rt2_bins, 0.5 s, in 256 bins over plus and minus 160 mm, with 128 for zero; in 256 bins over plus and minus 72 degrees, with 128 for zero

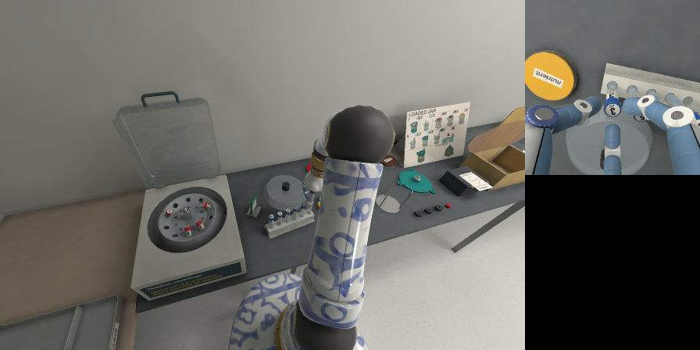R 450 -199 121, -1 0 -100, 20 98 0, 28, tips 0 -22 147, 19 11 146, -19 11 146. Base. Camera 18 128 770, 68 -20 -71, -28 -96 0

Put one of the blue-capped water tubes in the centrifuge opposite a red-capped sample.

0 128 128 118 128 128 128 205 128 129 128 127 127 128 129 127 128 128 128 128
